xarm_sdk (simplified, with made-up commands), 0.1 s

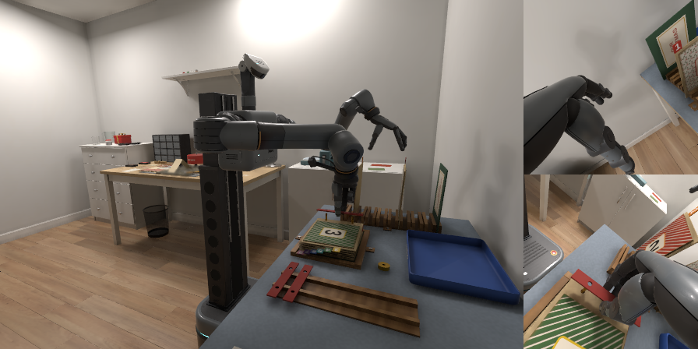R 494 -236 74, -4 -7 -100, -7 100 -7, 15, tips 17 30 123, 25 63 125, 6 62 124, -13 42 57. L 598 154 233, 0 0 -100, -100 0 0, 96, tips 17 13 122, 29 -106 123, 6 -107 125, -18 -107 121. Base. Camera 655 -1051 348, -46 87 -19, 89 46 -3
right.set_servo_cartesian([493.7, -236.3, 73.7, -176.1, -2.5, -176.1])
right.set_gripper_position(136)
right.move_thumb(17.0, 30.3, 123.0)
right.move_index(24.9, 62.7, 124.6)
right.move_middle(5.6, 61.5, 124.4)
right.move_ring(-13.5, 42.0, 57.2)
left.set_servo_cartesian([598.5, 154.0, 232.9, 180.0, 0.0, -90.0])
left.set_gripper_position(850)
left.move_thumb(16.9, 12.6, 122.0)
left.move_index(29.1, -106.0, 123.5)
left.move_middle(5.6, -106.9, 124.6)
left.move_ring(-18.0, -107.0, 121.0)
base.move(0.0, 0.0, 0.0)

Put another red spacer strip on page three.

right.set_servo_cartesian([493.9, -238.0, 69.8, -175.3, -2.5, -175.8])
right.set_gripper_position(4)
right.move_thumb(17.0, 41.3, 120.0)
right.move_index(24.9, 55.7, 122.6)
right.move_middle(5.6, 55.0, 121.6)
right.move_ring(-13.4, 42.5, 56.7)
left.set_servo_cartesian([598.4, 154.1, 232.9, 180.0, 0.0, -90.0])
